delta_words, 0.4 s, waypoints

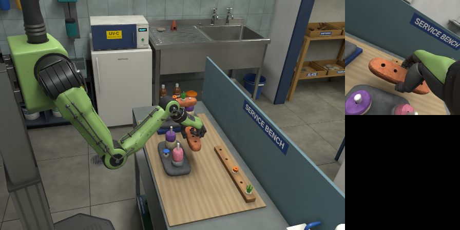R 119 757 1016, 4 99 15, 99 -6 14, 48, tips 15 15 125, 23 77 125, 6 78 125, -10 42 56. Base. Camera 1767, 2 54 84, 100 -4 0

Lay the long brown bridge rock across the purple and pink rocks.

R left 48 up 44 near 6 ccw 2 close 15t502537490i499481496m500481494r500501500 B500500500
